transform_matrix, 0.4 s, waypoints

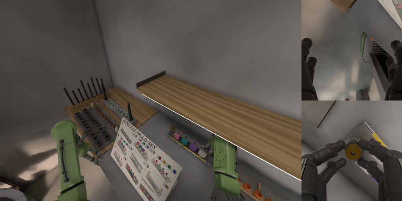R 486 -365 90, 2 -16 -99, -11 98 -16, 20, tips 18 -18 146, 18 19 147, -18 18 146, -18 -18 147. L 370 379 137, 0 0 -100, 0 -100 0, 126, tips 18 74 147, 18 -74 147, -18 -74 147, -18 74 147. Base. Camera 120 6 744, 80 6 -59, 7 -100 0
right matrix: -0.993 -0.115 0.022 0.486 -0.117 0.980 -0.159 -0.365 -0.004 -0.161 -0.987 0.090; gripper: 0.020; thumb: 0.018 -0.018 0.146; index: 0.018 0.019 0.147; middle: -0.018 0.018 0.146; ring: -0.018 -0.018 0.147
left matrix: 1.000 0.000 0.000 0.370 0.000 -1.000 0.001 0.379 0.000 -0.001 -1.000 0.137; gripper: 0.126; thumb: 0.018 0.074 0.147; index: 0.018 -0.074 0.147; middle: -0.018 -0.074 0.147; ring: -0.018 0.074 0.147
base: 0.000 0.000 0.000

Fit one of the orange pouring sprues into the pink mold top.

right matrix: -0.991 -0.126 0.048 0.481 -0.135 0.907 -0.398 -0.360 0.006 -0.401 -0.916 0.106; middle: -0.018 0.018 0.147
left matrix: 1.000 0.000 -0.001 0.369 0.000 -1.000 0.000 0.380 -0.001 0.000 -1.000 0.137
